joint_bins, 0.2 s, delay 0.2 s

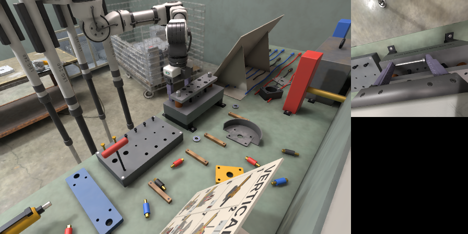R joints -60 91 88 124 89 91 129, 641 -17 937, 0 0 -100, 23 97 0, 83. Torso joints 668. Base. Camera 966 -596 1343, -41 67 -62, 87 48 -5

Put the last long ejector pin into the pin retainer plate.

128 130 125 128 125 129 128 162 128 128 128 128
